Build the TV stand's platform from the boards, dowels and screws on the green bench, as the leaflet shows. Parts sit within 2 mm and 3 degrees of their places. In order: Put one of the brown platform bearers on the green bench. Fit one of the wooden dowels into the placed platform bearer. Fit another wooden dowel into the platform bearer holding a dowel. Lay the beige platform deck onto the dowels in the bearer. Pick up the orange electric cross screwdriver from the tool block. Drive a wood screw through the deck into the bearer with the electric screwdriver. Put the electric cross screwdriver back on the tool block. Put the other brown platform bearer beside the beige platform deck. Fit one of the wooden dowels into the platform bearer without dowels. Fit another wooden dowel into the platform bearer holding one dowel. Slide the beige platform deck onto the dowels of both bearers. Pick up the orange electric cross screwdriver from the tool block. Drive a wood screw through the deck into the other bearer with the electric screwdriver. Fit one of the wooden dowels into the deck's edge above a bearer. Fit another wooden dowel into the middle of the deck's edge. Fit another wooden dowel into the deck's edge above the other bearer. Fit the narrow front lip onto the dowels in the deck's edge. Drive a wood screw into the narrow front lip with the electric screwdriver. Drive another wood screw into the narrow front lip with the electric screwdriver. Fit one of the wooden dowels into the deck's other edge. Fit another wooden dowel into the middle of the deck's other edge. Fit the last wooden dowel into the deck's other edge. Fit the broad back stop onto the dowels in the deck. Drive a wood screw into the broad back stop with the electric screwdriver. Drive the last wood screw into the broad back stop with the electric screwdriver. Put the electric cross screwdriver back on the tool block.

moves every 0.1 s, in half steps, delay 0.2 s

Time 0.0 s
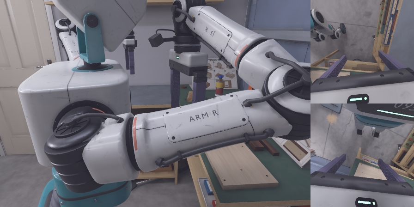C521 R519557373500600500472500596128e547523312 L464555521500600500472500596128e401500482

hold
R500494500 L500494500
R500480500e500480500 L500480500e500482500
R500464500e500464500 L500464500e500464500
R500456500e500456500 L500456500e500456500
R500456500e500458500 L500456500e500458500
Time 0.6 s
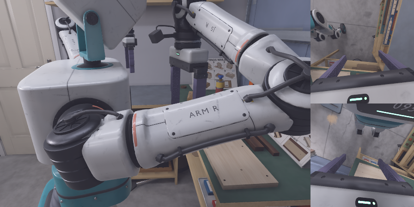C521 R519553373500600500472500596128e547521312 L464552521500600500472500596128e401498482

R500462500e500462500 L500462500e500460500
R500478500e502474499 L500478500e498472501
hold
hold
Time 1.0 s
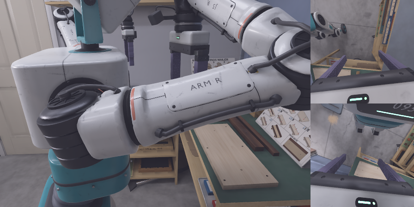C521 R519545373500600500472500596128e547512312 L464543521500600500472500596128e401489482

hold
hold
hold
B500500502
B500500509
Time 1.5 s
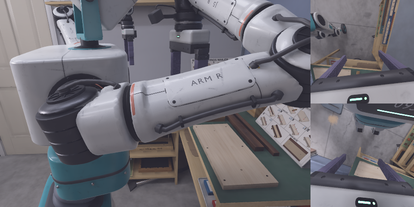C521 R519544373500600500472500596128e547511312 L464543521500600500472500596128e401488482

B500500518
B500500528
R498500501 L498500501 B500500538
L497500500 B500500546
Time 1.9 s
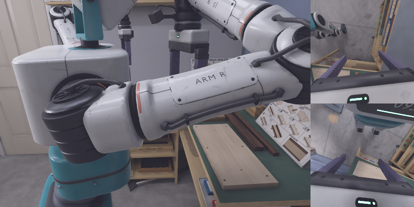C521 R519544376500600500469500595128e549511314 L458543522500600500469500595128e398488481

B500500554
B500500561
L498500501 B500500567
B500500572
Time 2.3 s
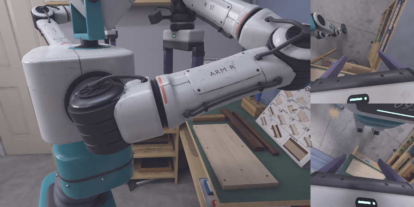C521 R517544387500600500455500589128e555511329 L435543522500600500455500589128e383488473

B500500576
R498500501 B500500578
L499500498 B500500579
B500500580
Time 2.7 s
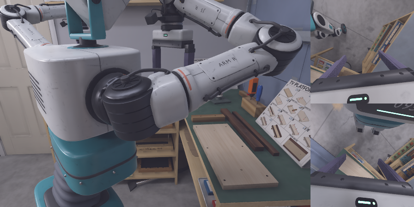C521 R511544403500600500436500577128e561511354 L401543517500600500436500577128e362488458

B500500580
B500500577
B500500573
B500500569
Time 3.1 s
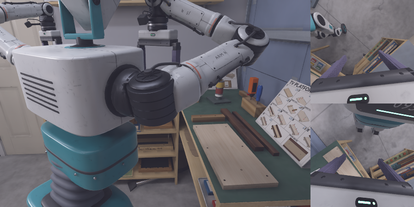C521 R500545418500600500420500560128e560511383 L366543502500600500420500560128e342488435

B500500564
B500500558
L501498502 B500500550
B500500541
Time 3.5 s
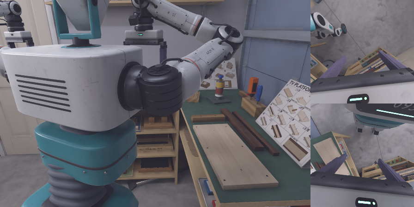C521 R489545429500600500409500542128e554511408 L340543483500600500409500542128e330488412

R503500500 B500500533
L501500502 B500500524
B500500514
R502500499 L503500503 B501500505
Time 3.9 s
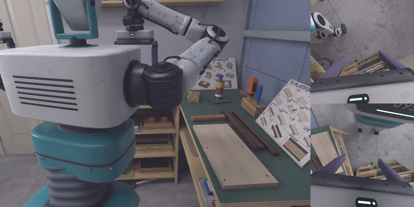C521 R482544434500600500405500531128e548511422 L328543470500600500405500531128e326488397

B506500500
B514500499
L501502502 B523500500
B532500500
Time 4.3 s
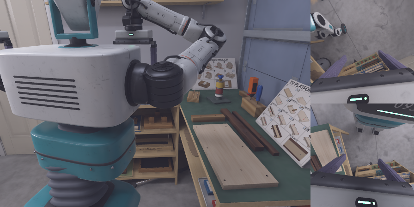C521 R481544435500600500404500529128e547511425 L327543470500600500404500529128e325488396

B540500500
B547500500
B553500500
B558500499
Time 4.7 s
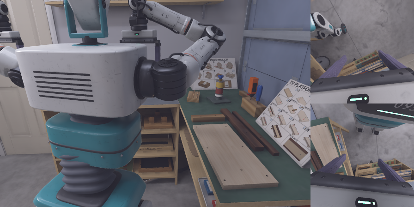C521 R486544450500600500404500529128e551511437 L331543485500600500404500529128e329488408

B562500499
B566500500
B569500500
B570500499
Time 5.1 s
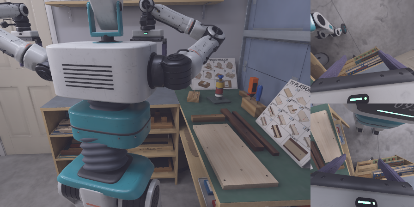C521 R493544475500600500404500530128e559511461 L339543510500600500404500530128e336488432

B569500499
B568500500
B566500500
B562500500
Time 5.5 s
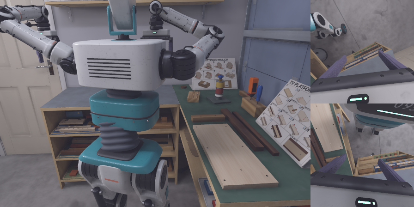C521 R503545504500600500405500530128e568511490 L348543539500600500405500530128e345488461

B558500499
B553500499
B546500500
B539500500
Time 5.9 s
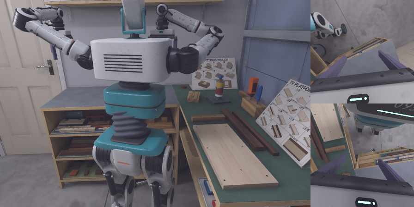C521 R511545530500600500405500530128e576511516 L356543565500600500405500530128e354488488

B531500500
B523500500
B514500500
B506500499
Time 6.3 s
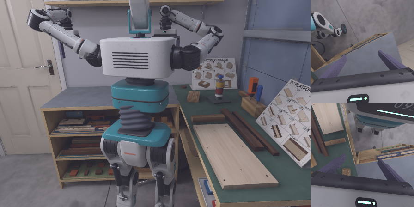C521 R516545545500600500405500530128e581511533 L361543581500600500405500530128e359488505

B500500495
B499500487
B500500476
L503500503 B501500466
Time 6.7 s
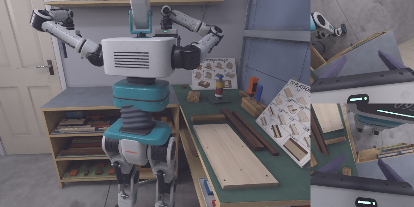C521 R517544546500600500405500531128e583511536 L363543584500600500405500531128e360488509

B501500458
B500500450
R502500499 B500500442
L501500502 B500500435
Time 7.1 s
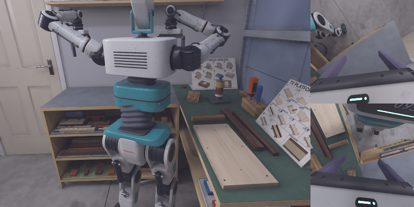C521 R524544542500600500409500541128e588511526 L375543596500600500409500541128e363488520

B500500430
B500500426
B500500423
B500500420
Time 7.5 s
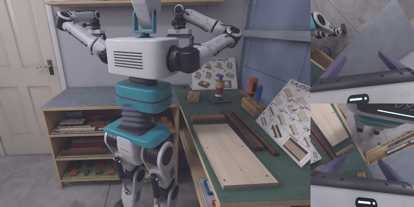C521 R535545532500600500419500559128e594511504 L401543615500600500419500559128e373488542

B500500419
B500500420
B500500422
B500500425
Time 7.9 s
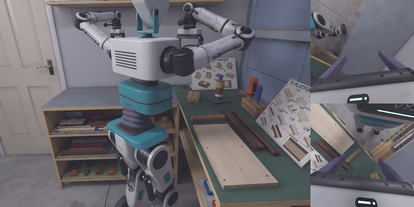C521 R546545516500600500436500576128e596511475 L435543629500600500436500576128e391488565

B500500429
B500500434
B500500440
B500500447
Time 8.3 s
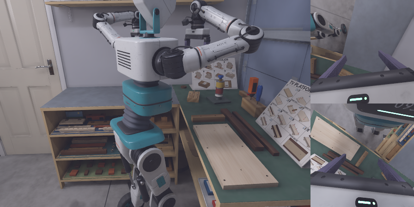C521 R552545500500600500454500589128e592511448 L469543635500600500454500589128e413488583

B500500456
B500500464
L497500500 B500500473
B500500483
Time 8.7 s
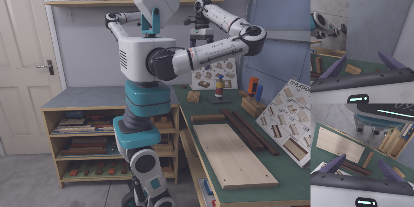C521 R554545489500600500468500595128e585511430 L493543635500600500468500595128e430488593

R500500503 L497500500
L498500501
hold
hold
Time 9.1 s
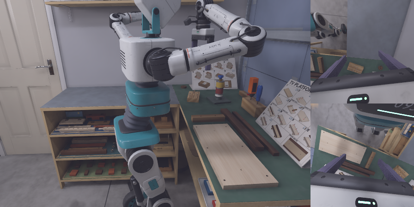C521 R554545486500600500472500596128e582511424 L499543634500600500472500596128e436488595

hold
R504514486e499500477
R508530472500502500500e495496449
R514548451500504500500e489494417
R519562436500504500500e479494396
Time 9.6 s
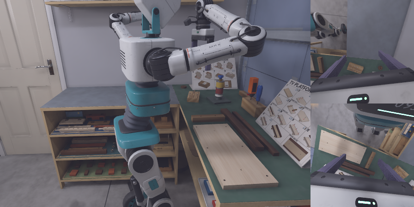C521 R555546485500600500472500596128e582511423 L499543634500600500472500596128e436488595

R521568424500504500500e470502386
R523566417500504500500e467524388
R525560413500506500500e463542392
R527554408500506500500e451548394
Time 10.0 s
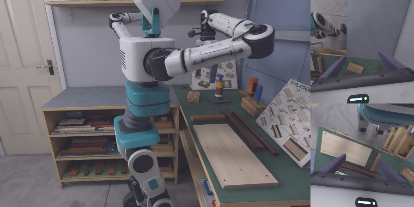C521 R559558472500600500475500597128e578511402 L499543634500600500472500596128e436488595

R529540401498506501500
R529526396498506501500
R529520396499506498500
R529520396
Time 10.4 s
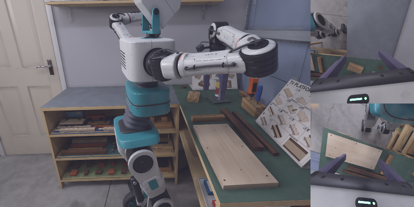C521 R564570452500600501479499598128e567520378 L499543634500600500472500596128e436488595

R530526397497504500500
R530538400497506500500
R527550406499506498500
R525558410499506498500
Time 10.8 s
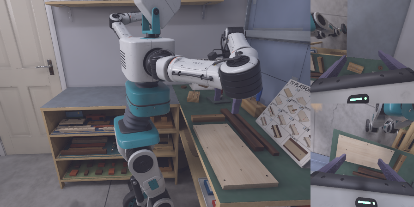C521 R571575429500600501482499598128e547527360 L499543634500600500472500596128e436488595

R523560417497506500500
R524558427
R518546445499504498500
R511532464
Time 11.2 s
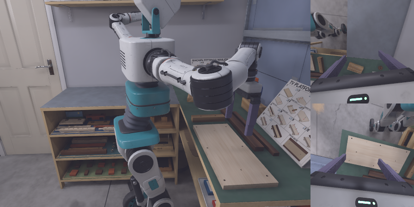C521 R576587409499600500487499599128e529530352 L499543634500600500472500596128e436488595

R506516482
hold
hold
hold
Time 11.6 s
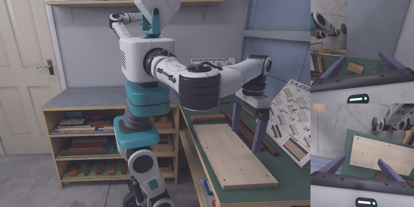C521 R579595401500600500488500599128e523530350 L499543634500600500472500596128e436488595

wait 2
L500504500
L501512502497498500500
L504524502496496498500
L507538502493494498500e499526520
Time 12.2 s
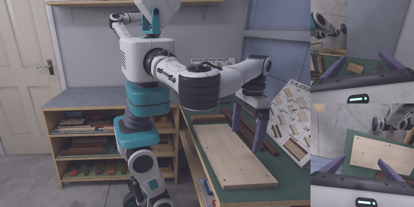C521 R579595401500600500488500599128e523530350 L499544634500600500472500596128e436488595

L508552501490492498500e498540528
L513566497489490499500e502548533
L522576492487490500500e506554534
L529584485486490499500e511560538
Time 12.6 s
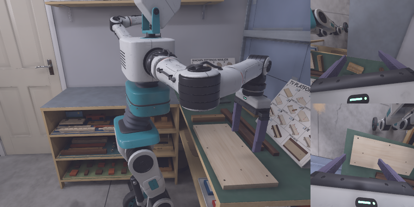C521 R579595401500600500488500599128e523530350 L500551634502600495468505595128e436493599

L539592477484490500500e518566540
L546598468484492500500e527572540
L557600456486494502500e534578539
L567600443485496505500e545578537
